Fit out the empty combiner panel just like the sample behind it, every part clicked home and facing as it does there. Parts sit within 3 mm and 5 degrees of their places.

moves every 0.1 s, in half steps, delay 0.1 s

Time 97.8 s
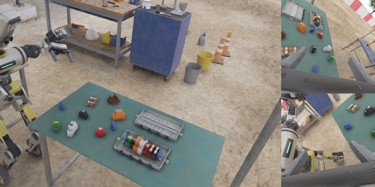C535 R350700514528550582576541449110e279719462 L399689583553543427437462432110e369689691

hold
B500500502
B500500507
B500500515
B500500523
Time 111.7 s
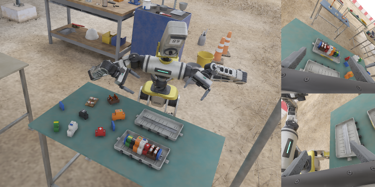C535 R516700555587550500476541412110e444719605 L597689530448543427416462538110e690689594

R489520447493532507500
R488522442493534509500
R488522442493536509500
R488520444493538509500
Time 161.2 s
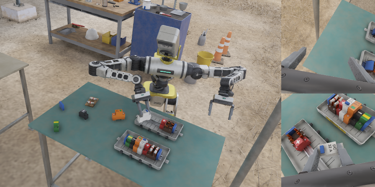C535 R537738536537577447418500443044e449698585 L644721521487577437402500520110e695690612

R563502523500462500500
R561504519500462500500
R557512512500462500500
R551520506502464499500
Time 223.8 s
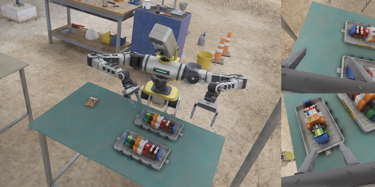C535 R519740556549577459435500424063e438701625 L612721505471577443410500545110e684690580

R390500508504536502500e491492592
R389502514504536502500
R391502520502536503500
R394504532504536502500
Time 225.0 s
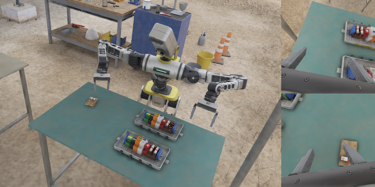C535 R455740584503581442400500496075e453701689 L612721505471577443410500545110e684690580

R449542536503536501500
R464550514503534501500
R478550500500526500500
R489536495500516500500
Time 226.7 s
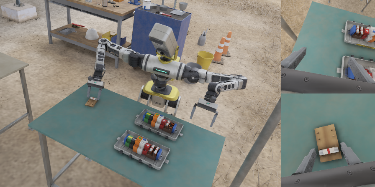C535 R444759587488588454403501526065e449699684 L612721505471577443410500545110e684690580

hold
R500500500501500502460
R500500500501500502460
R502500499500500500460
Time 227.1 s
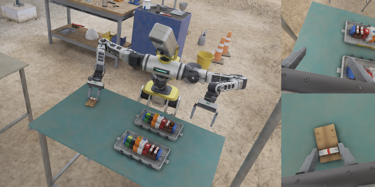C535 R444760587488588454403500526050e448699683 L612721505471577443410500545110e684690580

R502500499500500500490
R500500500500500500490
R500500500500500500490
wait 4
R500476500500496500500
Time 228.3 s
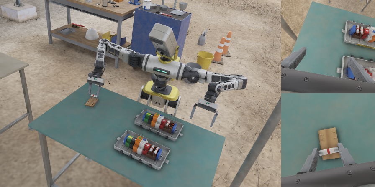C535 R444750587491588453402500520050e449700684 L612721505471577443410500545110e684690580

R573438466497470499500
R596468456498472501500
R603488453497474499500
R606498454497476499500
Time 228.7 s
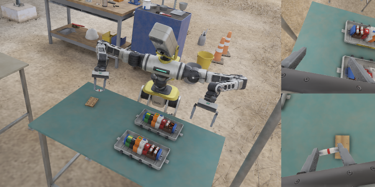C535 R458736581500588452400500499050e445700677 L612721505471577443410500545110e684690579

R606500454497476499500
R608500453496476498500
R608500453496478498500
R606500454496478498500
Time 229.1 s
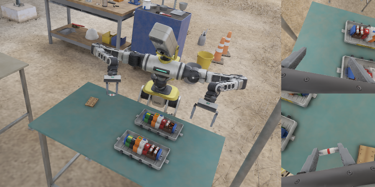C535 R481736571510587451402500481050e437699658 L612721505471577443410500544110e684690579

R606500454497476499500e497496372
R606498454497476499500e509492369
R606498454497478499500e523492367
R606500454498478497500e534492377
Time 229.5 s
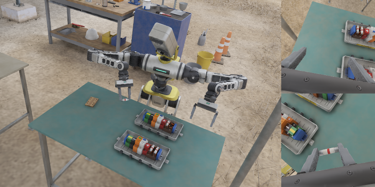C535 R503736561518586452406500465050e436698630 L612721505472577443410500544110e684690579

R607500455498476497500e544498382
R607498455496476498500e550502390
R607498455496478498500e561496397
R606502456498478497500
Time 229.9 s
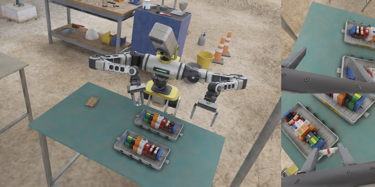C535 R526735551527585454414500450050e445698605 L612721505471577442410500544110e684690579

R604498455498476497500
R606496454496476498500
R606498454496478498500
R604500455496478498500
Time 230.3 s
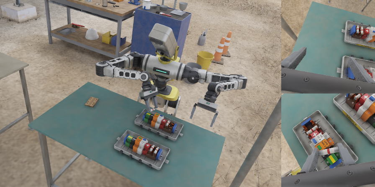C535 R549735541536584458423501436050e461698586 L612721505472577443410500544110e684690580

R603500456496476498500
R599506458499474498500
R591514464499470498500e573506466
R563528475498468497500e547520481
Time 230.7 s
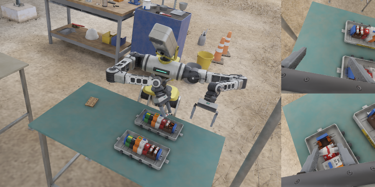C535 R571736532543583464436501423050e479699574 L612721505472577443410500544110e684690580

R531542489498468497500
R509548496499476498500
R502542499500488500500
R498526501
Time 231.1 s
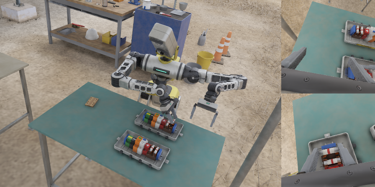C535 R580744529551582474454501411050e486705571 L612721505471577443410500545110e684690580

hold
hold
hold
R498506501498500501500
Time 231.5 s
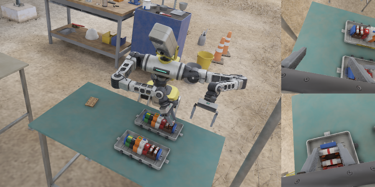C535 R580747529552582475455501411050e486707571 L612721505471577443410500545110e684690580

R498510501498498501500
R498512501
R500512500
R500508500
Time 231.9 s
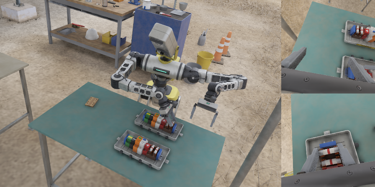C535 R580749529551582474456500410050e485708572 L612721505471577443410500545110e684690580

hold
hold
R500504500
R500510500
R500514500
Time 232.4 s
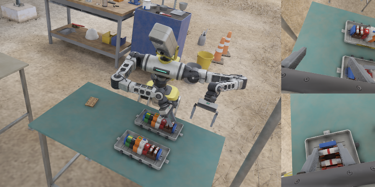C535 R580750529551582474456500410050e485708572 L612721505471577443410500545110e684690580

R500520500
R501532502
R501540502
R501534502
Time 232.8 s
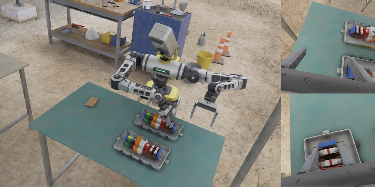C535 R580752529552581473455500411050e485709572 L612721505471577442410500545110e684690580

hold
hold
R501522502
R501510502
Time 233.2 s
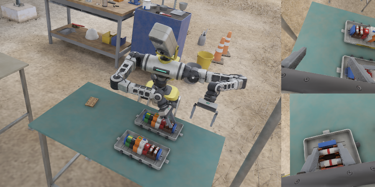C535 R580752529553580473455499411050e484710572 L611721505471577442410500545110e684690579

R501502502
R501496502
R501494502
hold
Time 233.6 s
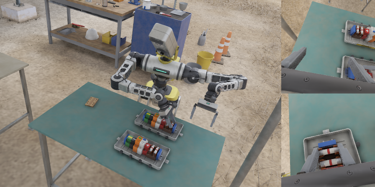C535 R580752529551582474455499411050e485709572 L612721505471577443410500545110e684690580

hold
R501494502499498498511
hold
hold
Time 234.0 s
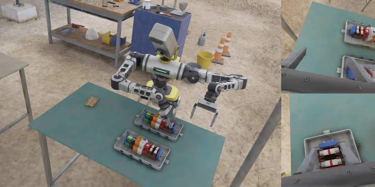C535 R580751530552582474456499410061e485709572 L612721505471577443410500545110e684690580

hold
hold
hold
R487482506
R474458512
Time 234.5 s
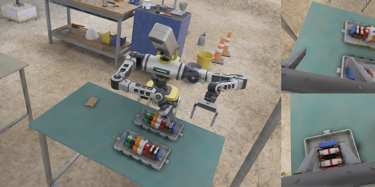C535 R579750530552582474456499410061e484708572 L612721505471577443410500545110e684690580

R467432515
R460418519503500501500
R442428531
R423450544500500500540
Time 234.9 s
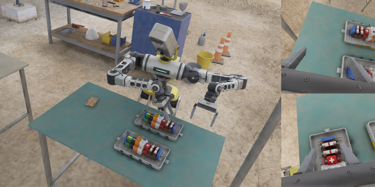C535 R572736533552582475456500410061e479702574 L612721505471577443410500545110e684690580

R410472552500500500540
R405486556500500500540
R404494559502500499516
R404498559e419502585
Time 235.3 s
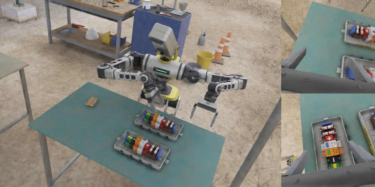C535 R553730545552581474455500410110e462700585 L612721505471577443410500545110e684690580

R403496557
R403496557
R403496557
R405496556
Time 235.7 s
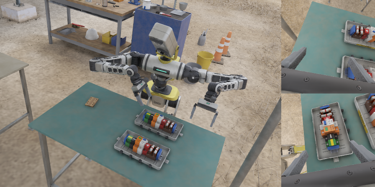C535 R532729557552581474455500410110e445701605 L612721505471577443410500545110e684690579

R405496556
R410498552
R431498541
R456500527
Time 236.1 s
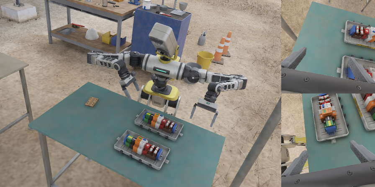C535 R513728568552581474455500411110e437702630 L612721505471577443410500545110e684690579

R479500512
hold
hold
hold
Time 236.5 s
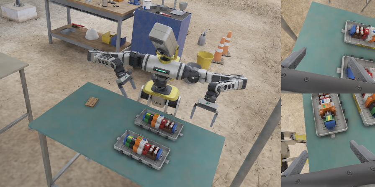C535 R509727571552581474456500410110e436702638 L612721505471577443410500545110e684690579

hold
hold
hold
hold
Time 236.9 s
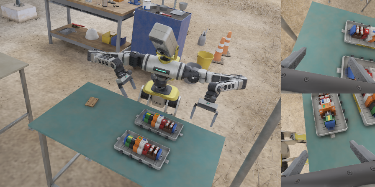C535 R509728571552582475456500410110e436702638 L612721505471577443410500545110e684690579

hold
hold
hold
hold
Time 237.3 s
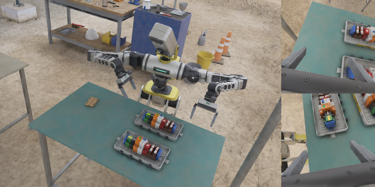C535 R509727570552582475456500410110e436702638 L612721505471577443410500545110e684690579

done
